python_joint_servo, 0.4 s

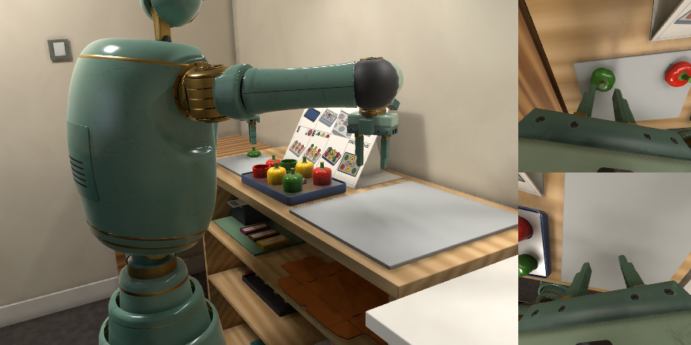R joints 106 61 -97 109 126 -106 62, 477 -306 932, -1 0 -100, 34 -94 0, 51. L joints 89 51 -82 75 117 -106 30, 578 375 875, -1 0 -100, -45 -89 1, 31. Torso joints 262. Base. Camera -380 -1092 1244, 53 80 -27, 82 -57 -6
right.servo_j([1.854, 1.066, -1.687, 1.905, 2.195, -1.850, 1.080])
right.gripper.move(0.051)
left.servo_j([1.561, 0.883, -1.430, 1.304, 2.048, -1.855, 0.532])
left.gripper.move(0.031)
torso.move(0.262)
base.move(0.000, 0.000, 0.000)

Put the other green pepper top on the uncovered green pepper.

left.servo_j([1.558, 0.877, -1.427, 1.288, 2.034, -1.849, 0.517])
